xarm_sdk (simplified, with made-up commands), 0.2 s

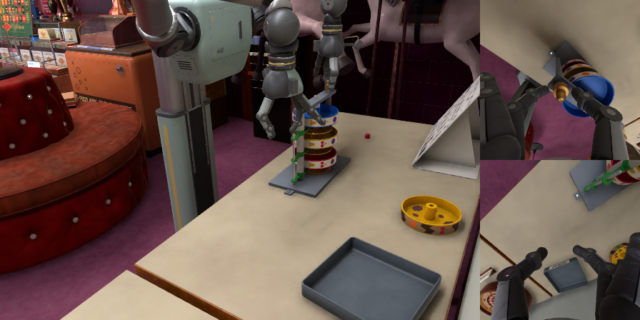R 513 -318 1047, -1 0 -100, 51 86 -1, 41, tips 0 -30 145, 23 102 129, 0 29 147, -23 98 133. L 472 57 1062, 1 -5 -100, 59 -80 5, 36, tips 0 28 145, 23 -100 131, 0 -25 146, -23 -103 129. Base. Camera 942 -1075 1385, -54 73 -43, 82 57 -6
right.set_servo_cartesian([513.0, -317.8, 1046.9, -179.6, -0.5, 149.2])
right.set_gripper_position(275)
right.move_thumb(0.0, -29.8, 145.0)
right.move_index(23.0, 102.4, 129.3)
right.move_middle(0.0, 28.7, 146.7)
right.move_ring(-23.0, 98.2, 133.0)
left.set_servo_cartesian([471.7, 57.0, 1062.3, 177.3, 1.5, 36.4])
left.set_gripper_position(240)
left.move_thumb(0.0, 27.8, 144.6)
left.move_index(23.0, -100.1, 131.5)
left.move_middle(0.0, -25.5, 146.3)
left.move_ring(-23.0, -102.8, 129.0)
base.move(0.0, 0.0, 0.0)

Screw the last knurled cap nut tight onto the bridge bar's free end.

right.set_servo_cartesian([512.5, -318.1, 1046.8, -179.6, -0.4, 149.2])
right.set_gripper_position(276)
right.move_thumb(0.0, -29.9, 144.2)
right.move_index(23.0, 102.3, 129.4)
right.move_middle(0.0, 29.1, 146.2)
right.move_ring(-23.0, 101.9, 129.4)
left.set_servo_cartesian([471.2, 56.4, 1062.1, 178.0, 2.7, 63.7])
left.set_gripper_position(242)
left.move_thumb(0.0, 28.6, 144.8)
left.move_index(23.0, -102.7, 128.9)
left.move_middle(0.0, -25.4, 146.2)
left.move_ring(-23.0, -102.7, 129.4)
